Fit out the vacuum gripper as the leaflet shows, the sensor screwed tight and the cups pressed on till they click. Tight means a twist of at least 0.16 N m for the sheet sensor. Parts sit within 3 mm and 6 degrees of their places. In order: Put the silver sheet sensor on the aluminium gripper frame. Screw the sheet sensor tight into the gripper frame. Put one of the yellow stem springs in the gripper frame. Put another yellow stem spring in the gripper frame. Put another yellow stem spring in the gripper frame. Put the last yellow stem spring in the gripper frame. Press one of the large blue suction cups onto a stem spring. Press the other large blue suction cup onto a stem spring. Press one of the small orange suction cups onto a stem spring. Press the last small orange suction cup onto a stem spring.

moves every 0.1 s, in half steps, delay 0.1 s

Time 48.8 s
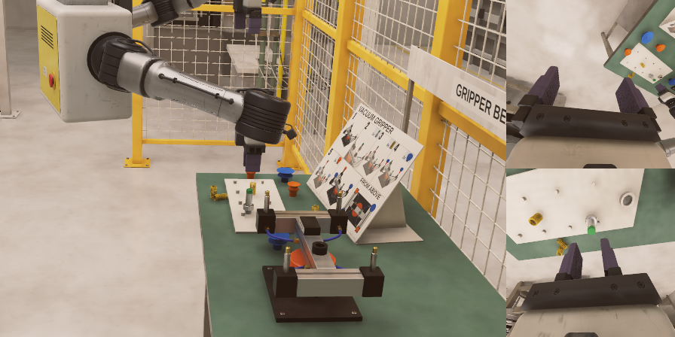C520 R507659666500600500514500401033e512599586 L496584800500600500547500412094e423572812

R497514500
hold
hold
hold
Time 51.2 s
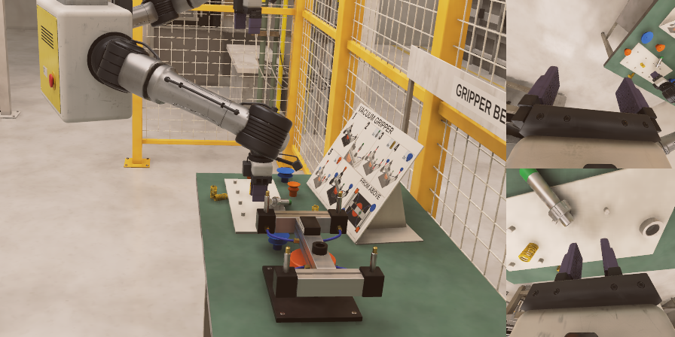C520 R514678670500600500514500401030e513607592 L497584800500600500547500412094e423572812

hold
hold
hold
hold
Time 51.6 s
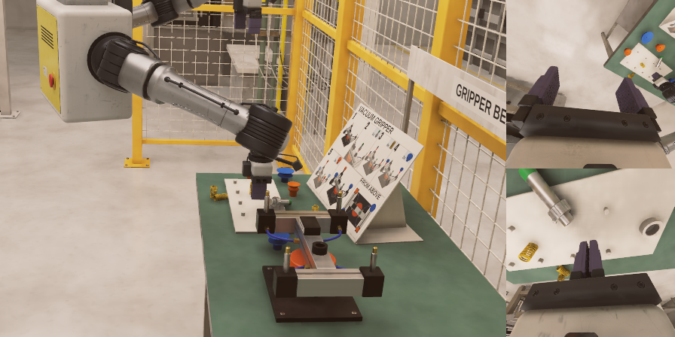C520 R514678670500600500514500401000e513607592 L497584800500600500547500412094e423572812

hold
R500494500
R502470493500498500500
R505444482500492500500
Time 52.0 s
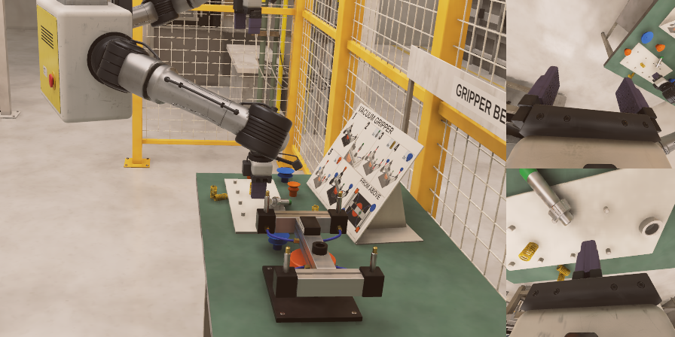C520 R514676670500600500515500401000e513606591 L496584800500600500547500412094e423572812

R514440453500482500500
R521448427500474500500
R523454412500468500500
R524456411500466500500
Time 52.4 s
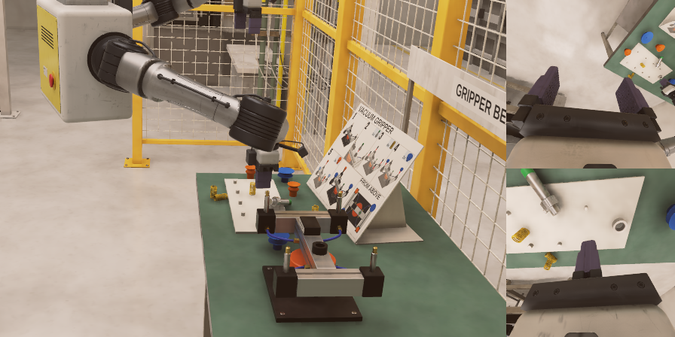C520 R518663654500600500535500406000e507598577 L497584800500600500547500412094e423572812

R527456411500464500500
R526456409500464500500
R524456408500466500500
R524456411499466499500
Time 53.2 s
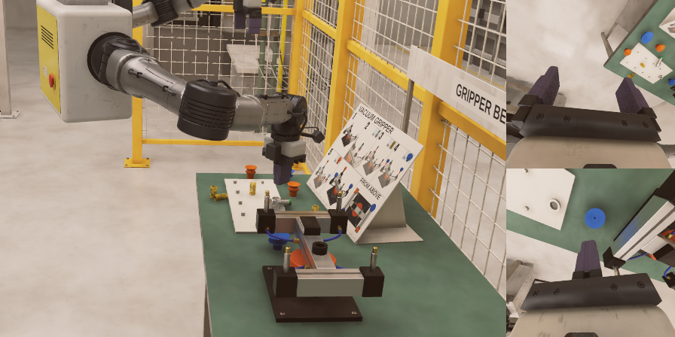C520 R529644615500600500577500436000e482585551 L497584800500600500547500412094e423572812

R526462409500464500500
R527468408500464500500
R526474406500464500500e457496477
R526478406499464499500e461500478
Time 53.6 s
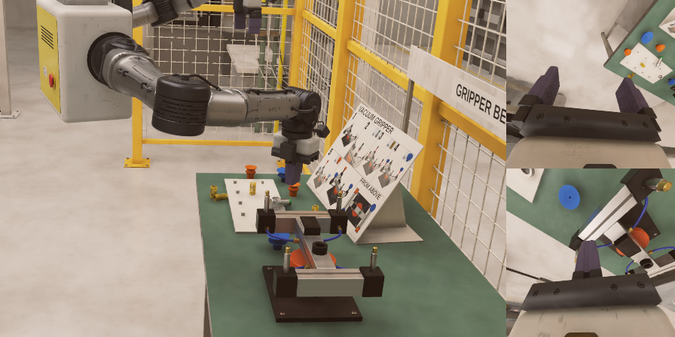C520 R534637595500600501591500459000e471583545 L497584800500600500547500412094e423573812

R524482408499464499500e467500481
R526486406500464500500
R526488406500464500500
R526488406497464500500
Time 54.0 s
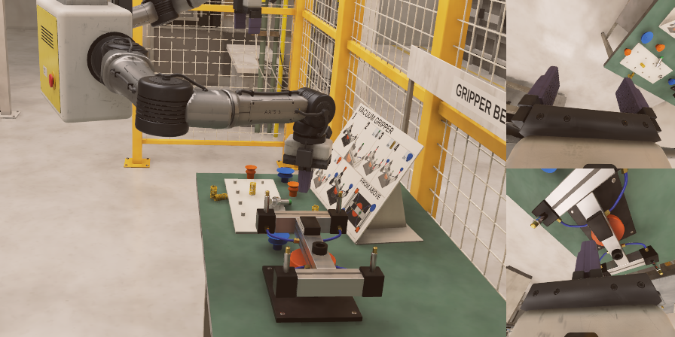C520 R540634574500600501599500485000e465582542 L497584800500600500547500412094e423572812

R526488406497462500500
R526490409499464499500
R524500419500468500500
R519508434500474500500
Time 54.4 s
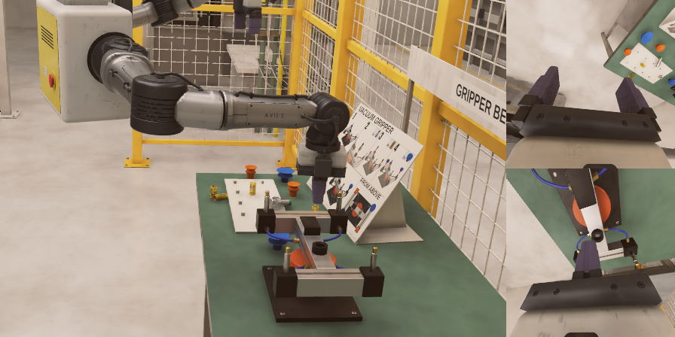C520 R544633558500600500600500507000e464582541 L497584800500600500547500412094e423572812

R510508464499486499500
R503504489499496499500
hold
hold
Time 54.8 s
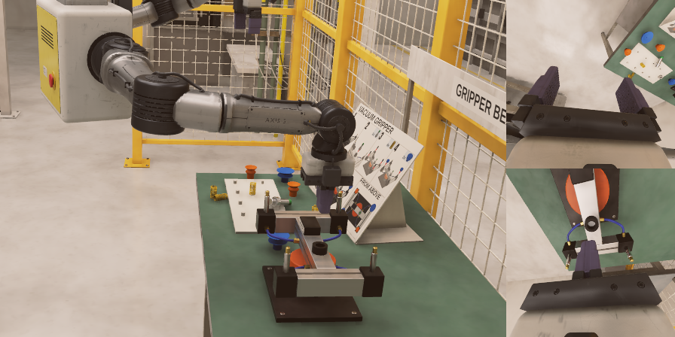C520 R545634553500600500599500514000e464582542 L496584800500600500547500412094e423572812

R497510541500508500533
R492522580500518500500
R491530603500524500500
R490530606500526500500
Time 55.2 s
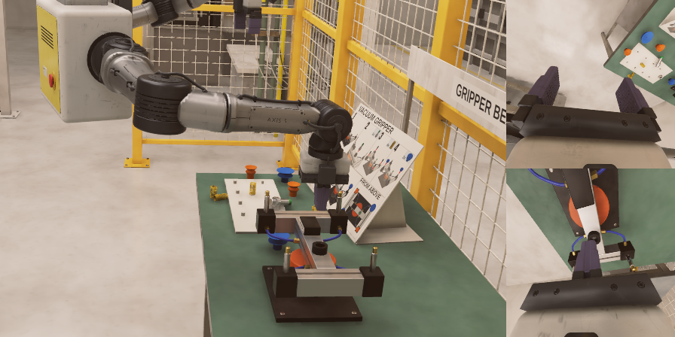C520 R544638567500600500600500503000e466582542 L496584800500600500547500412094e423572812

R490528606500526500500
R490528606500526500500
R492528607500526500500
R492528607500524500500
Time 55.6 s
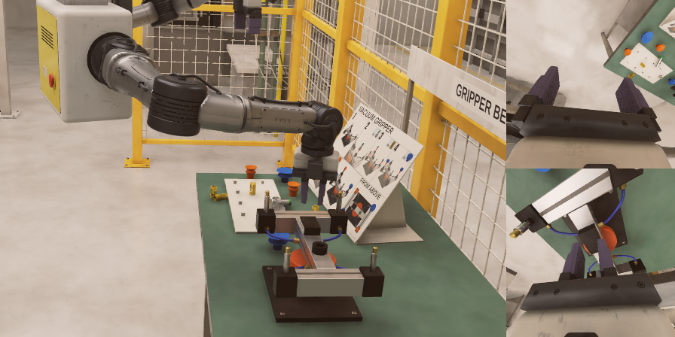C520 R542645592500600499598500481033e474583546 L496584800500600500547500412094e423572812

R489528607501524501500
R490528606501526501500
R490530606500526500500
R490530606501526499500e560514545
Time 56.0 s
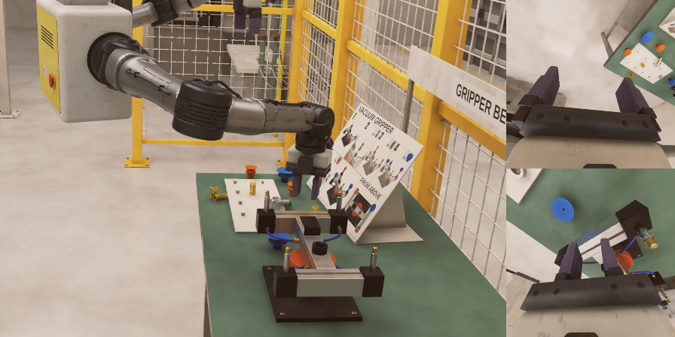C520 R540650612500600499594500465033e486587554 L497584800500600500547500412094e423572812

R489530607501526499500e562512554
R490528606500526500500e563516561
R490528606500524500500e562518565
R490528606500524500500
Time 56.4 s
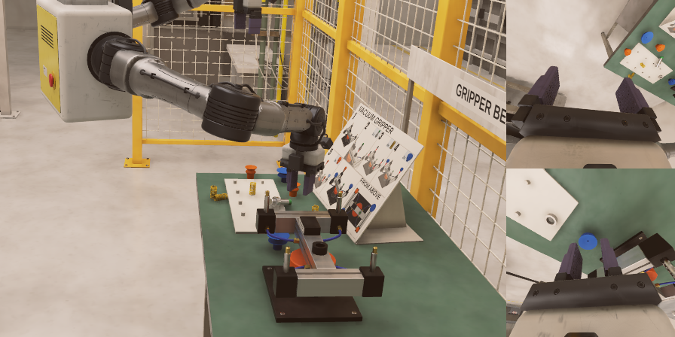C520 R538657635500600499586500448033e500590566 L497584800500600500547500412094e423572812

R490528606500526500500
R490532606501526501500
R490530606501526499500
R490530606500526500500
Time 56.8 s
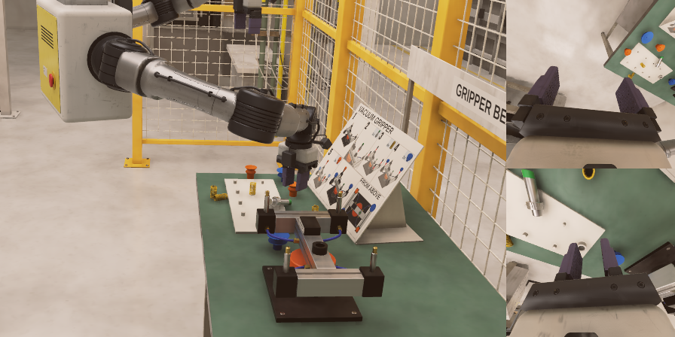C520 R536663658500600500574500433033e511596583 L497584800500600500547500412094e423572812

R490528606500524500500e539526594
R489530604500524500500e534522594
R491534592501522499500
R494538573501518499500
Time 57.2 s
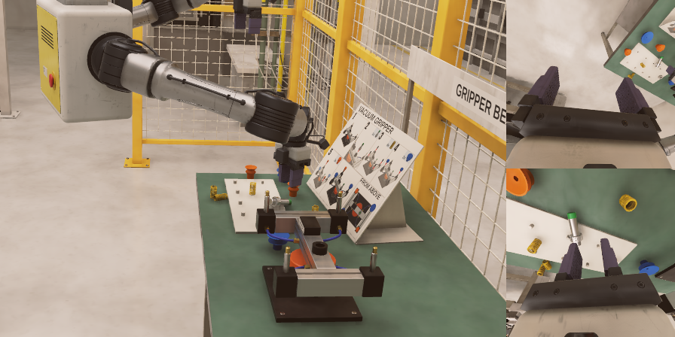C520 R535670680500600500561500421033e519602603 L497584800500600500547500412094e423572812

R497526541
R498508513
R499500499500500500500
hold
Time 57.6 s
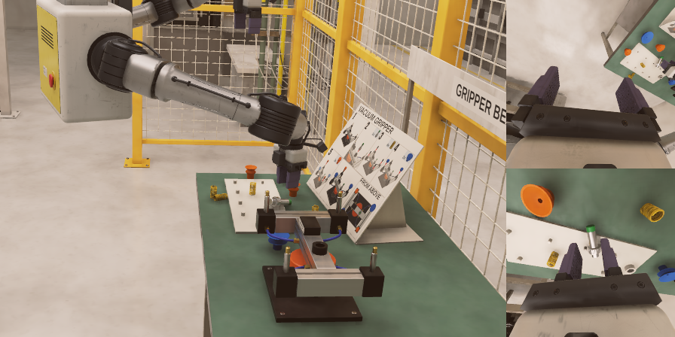C520 R534673685500600500557500418033e519605608 L497584800500600500547500412094e423572812

R500504500
R495522494
R488544489
R489554491500502500500
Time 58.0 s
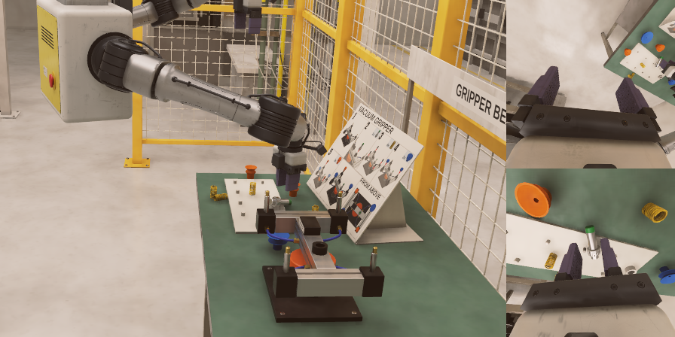C520 R533678684500600500557500418033e519607608 L497584800500600500547500412094e423572812

R494552497
R500542500
R501532499
R501518499
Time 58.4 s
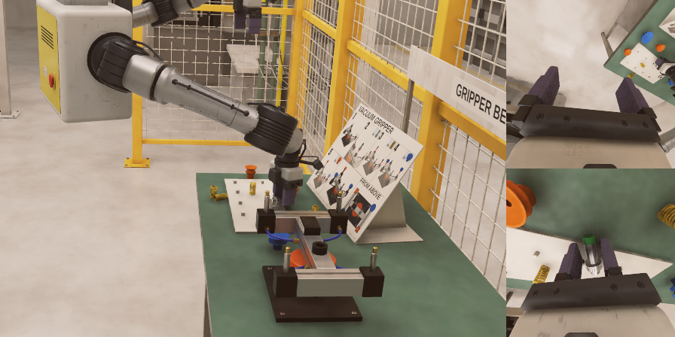C520 R532687684500600500557500418033e518612609 L497584800500600500547500412094e423572812

hold
hold
R500500500500500500467
R500500500
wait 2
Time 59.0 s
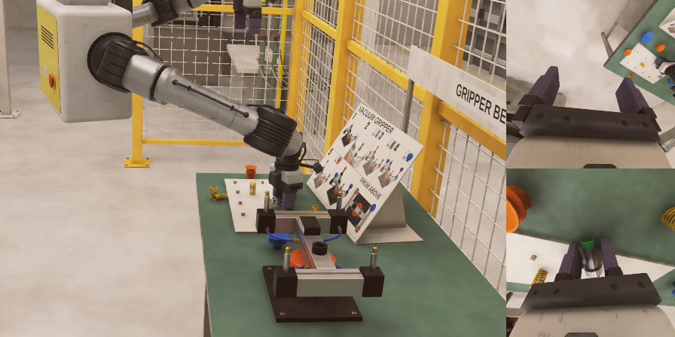C520 R532688684500600500557500418025e517612609 L497584800500600500547500412094e423572812

hold
hold
hold
hold
R496486498
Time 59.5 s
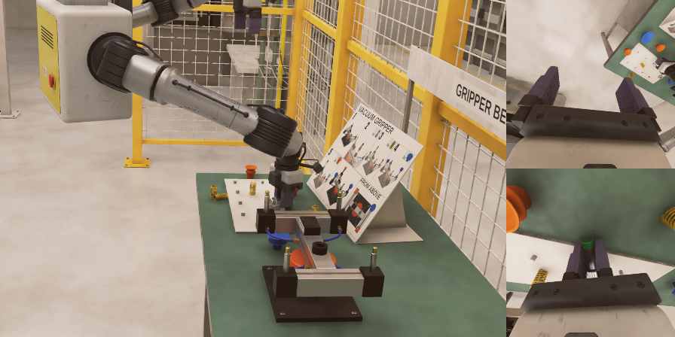C520 R532688684500600500557500418017e517612609 L497584800500600500547500412094e423572812

R489460494501500499500e505474487
R470454484503500497500
R444474467503500494500
R426500459505500493500
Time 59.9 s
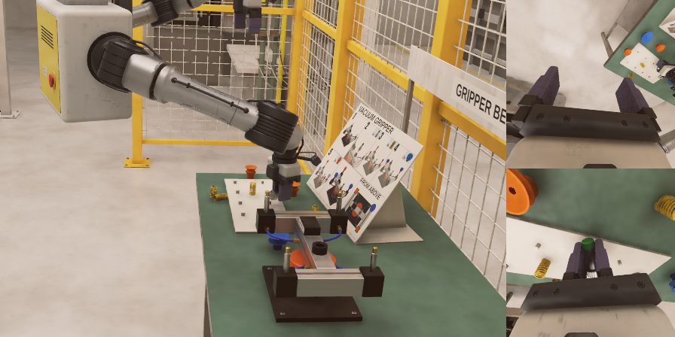C520 R528681682502600501557500418017e517608603 L497584800500600500547500412094e423572812

R428516462505500493500
R453518475504500496500
R481510491
hold
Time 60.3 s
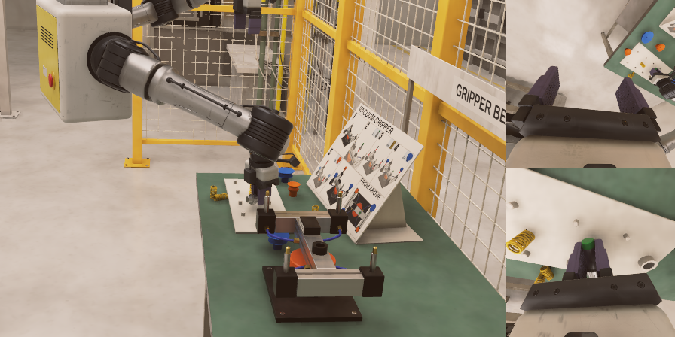C520 R515684675506600505557500418017e514610596 L496584800500600500547500412094e423572812

R500498500
hold
R500504500
R500514500
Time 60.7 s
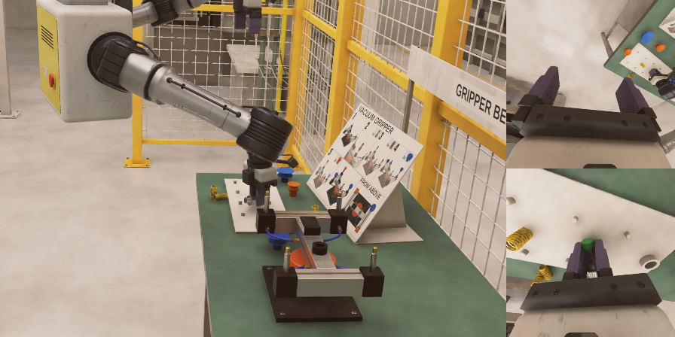C520 R515684675506600505557500418017e514610596 L496584800500600500547500412094e423572812

R500520500
R500516500
R500508500500500500516
hold
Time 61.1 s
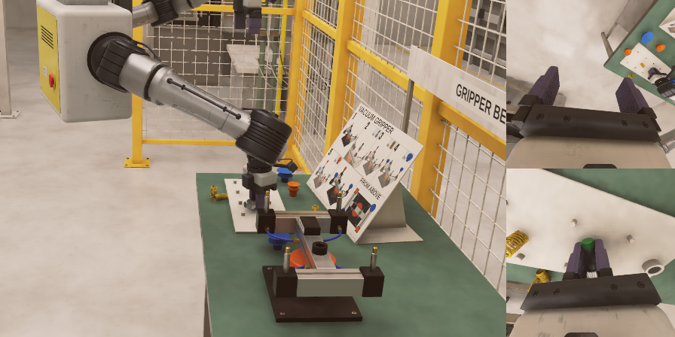C520 R515687675506600505557500418017e514612596 L496584800500600500547500412094e423572812

hold
hold
hold
hold
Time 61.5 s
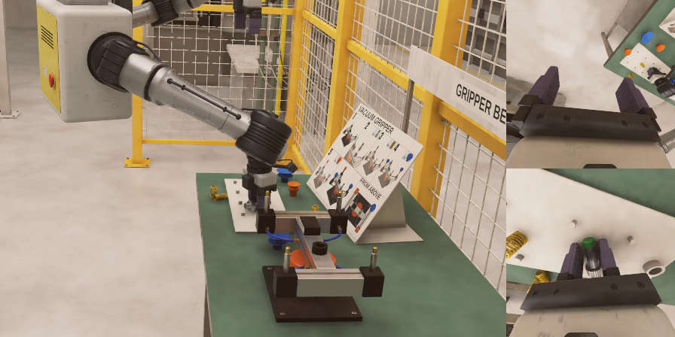C520 R515687675506600505557500418033e514612596 L497584800500600500547500412094e423572812

R500478500
R500440500499500501500e507466493
R501426499492500510500
R500446497485500522500
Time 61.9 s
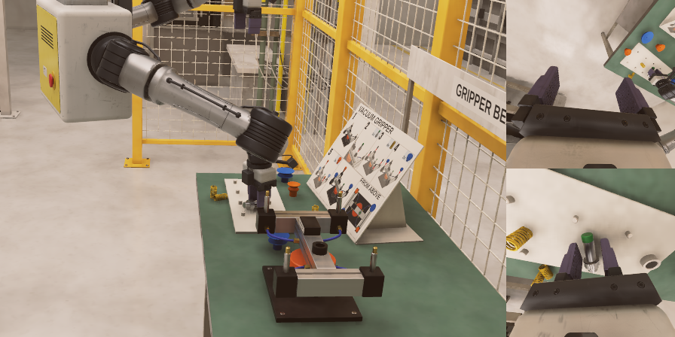C520 R515677675503600502557500418033e515606596 L497584800500600500547500412094e423572812

R497470500480500529500
R496484501477500531500
R497488500477500531500
R499488499479500530500
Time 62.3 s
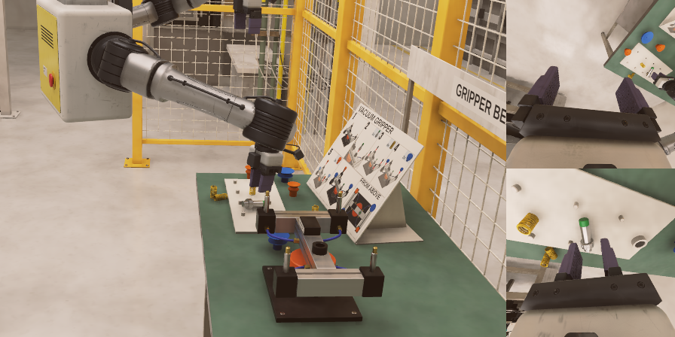C520 R514673675484598489557500418033e518605602 L496584800500600500547500412094e423572812

R499488499479500530500
R499488499477500531500
R497488500477500531500
R500488500479500530500
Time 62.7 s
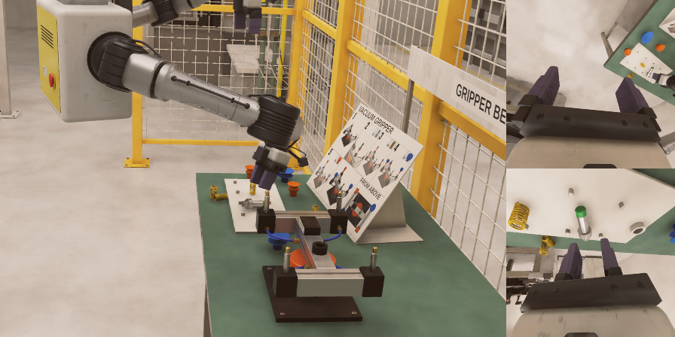C520 R514670674460587472557500418033e519606610 L497584800500600500547500412094e423572812

R499494499479500530500
R499502499479500530500
R497506500482500525500e502508536
hold
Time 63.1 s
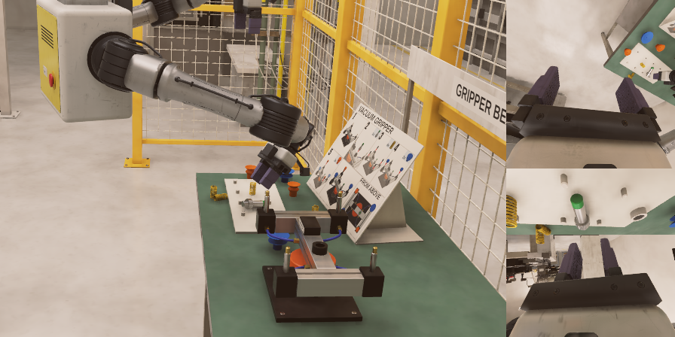C520 R514669674444573461557500418033e520608618 L497584800500600500547500412094e423572812

hold
hold
hold
R494510508500510500500
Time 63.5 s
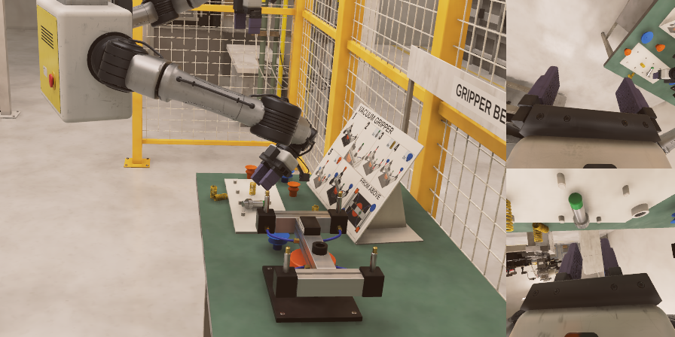C520 R514670674442571460557500418033e520608619 L497584800500600500547500412094e423572812

R489522512500520500500
R490536509500516500500
R496546504500508500500
R499546501
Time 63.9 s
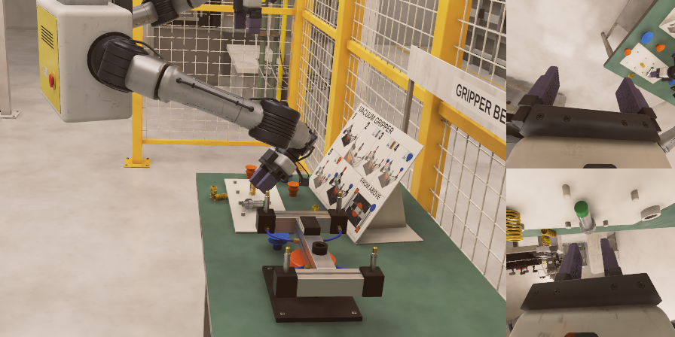C520 R512677676438570466548500412033e519612619 L497584800500600500547500412094e423572812

R500540500
R500532500
R499526499
R500514500
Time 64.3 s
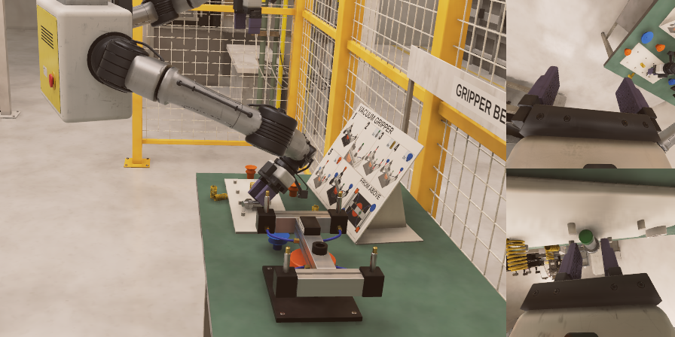C520 R512683676438570466548500412033e518616621 L497584800500600500547500412094e423572812

hold
hold
R500500500500500500467
hold
hold
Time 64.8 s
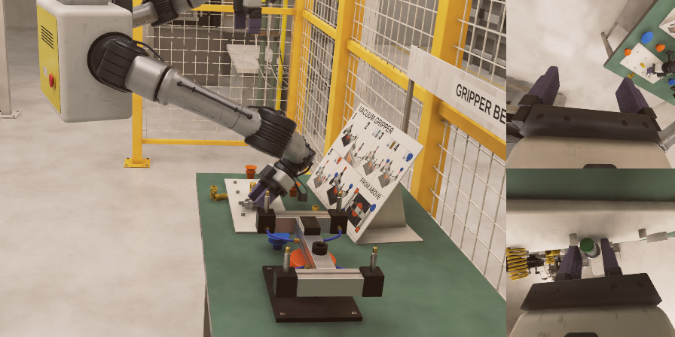C520 R512684676438571466548500412033e518616621 L497584800500600500547500412094e423572812

hold
hold
hold
R500496497
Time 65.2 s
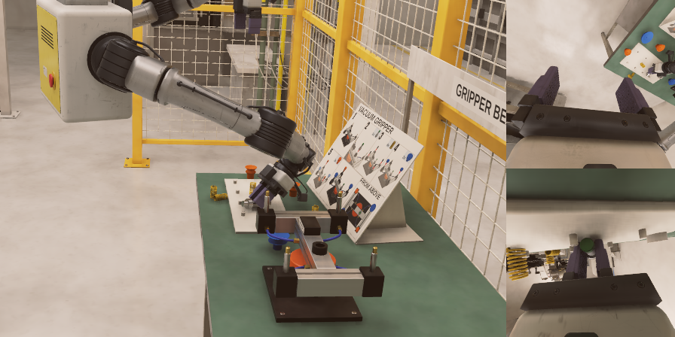C520 R512684676438571466548500412017e518616621 L497584800500600500547500412094e423572812

R503470492503500497500
R507440481505500493500
R514432455508498485500
R519440429512498478500e498440402
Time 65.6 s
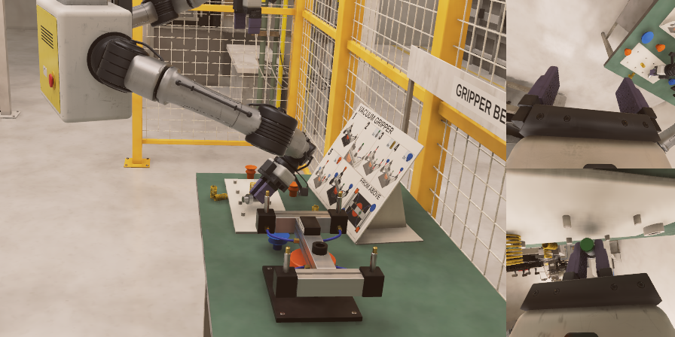C520 R513676673441574468548500412017e519610612 L496584800500600500547500412094e423572812

R523446415516498472500
R523446412517496471500
R524446413517496471500
R525448415517496471500
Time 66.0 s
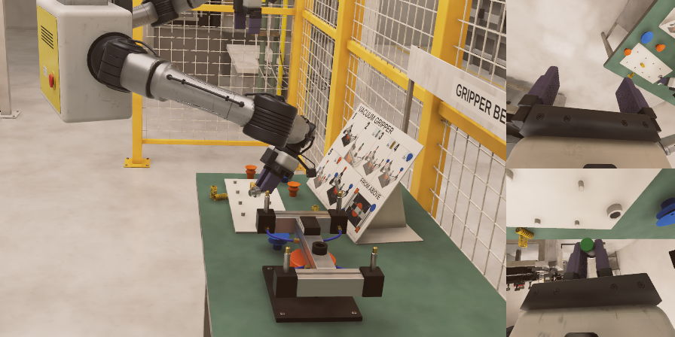C520 R518663653461589478550500414017e513598588 L497584800500600500547500412094e423572812

R525448415517498471500
R523446415517498471500
R523446415517496471500
R525446415517496471500
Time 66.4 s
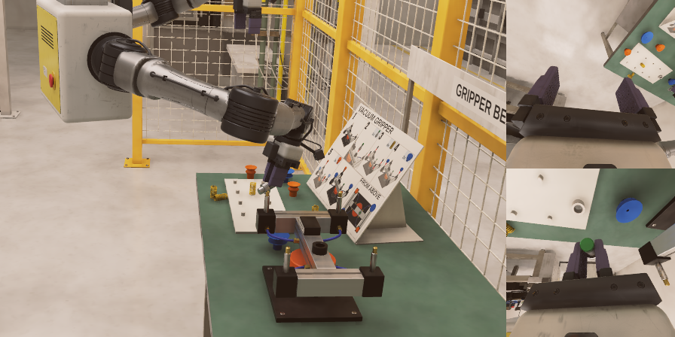C520 R523653636480597488552500414017e499590566 L497584800500600500547500412094e423572812

R525446415518496473500
R524446413518496473500
R524444413518498473500
R525446415517498471500
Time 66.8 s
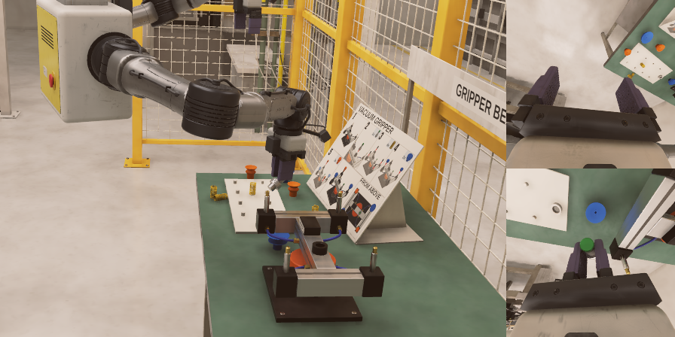C520 R529640615503600503554500416017e479584549 L496584800500600500547500412094e423572812

R526458412519496470500
R526470412521496470500e399494454
R526484409521498470500e403502464
R526494409521498470500e409504471
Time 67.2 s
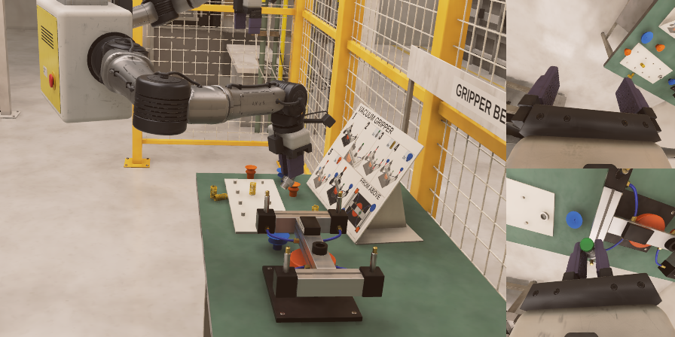C520 R533633599523596516557500418017e457582539 L497584800500600500547500412094e423572812

R526498409521496470500e419506479
R526498409521496470500e429510484
R524496408521498470500e434518490
R524496408521498470500e449530495
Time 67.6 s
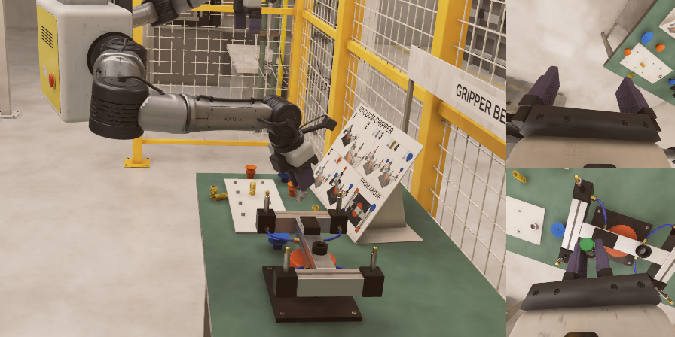C520 R539632577544583533559501419017e442585536 L496584800500600500547500412094e423572812

R524496408521496470500e460542498
R524498411521496470500e472552501
R521506419518498473500
R517512436515498478500
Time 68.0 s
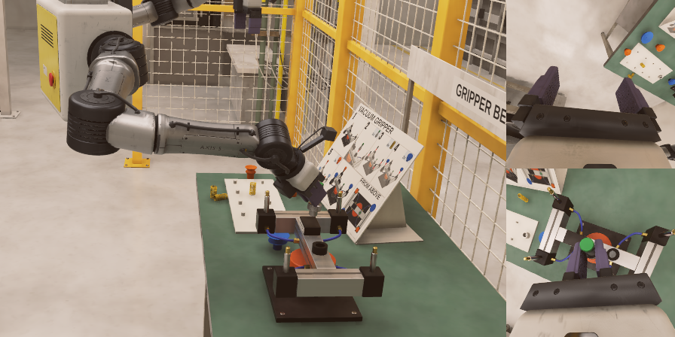C520 R544632558560566546561500421017e435595536 L496584800500600500547500412094e423572812

R510510464508498488500
R503504489502500496500
hold
hold
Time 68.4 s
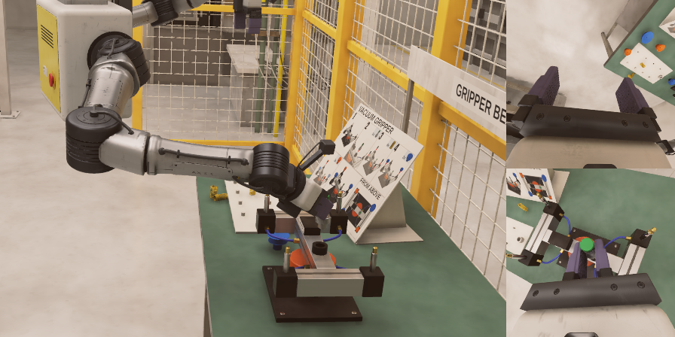C520 R545634553563561549561500421017e435599536 L497584800500600500547500412094e423572812

R500500500
R500504500
R500508500
R500510500
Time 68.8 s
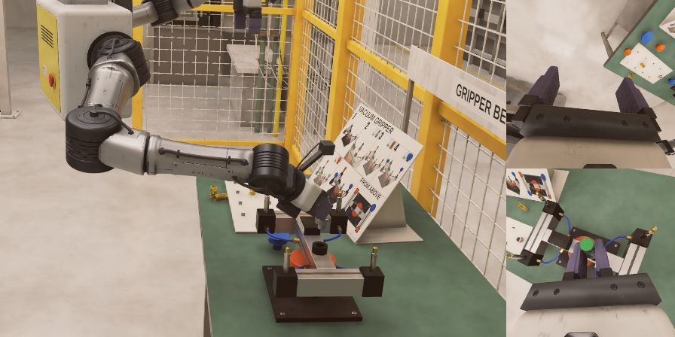C520 R545635553563561548561500421017e435599536 L497584800500600500547500412094e423572812

R501510499
R501510499
R500508500
R500510500
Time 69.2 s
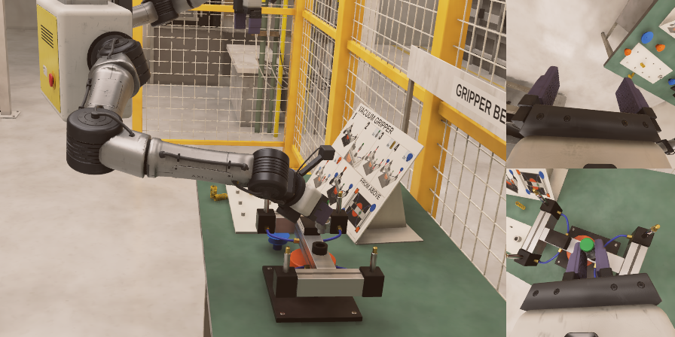C520 R545637553563561548561500421017e435600537 L497584800500600500547500412094e423572812

R500510500
R500510500
R500510500
R500510500
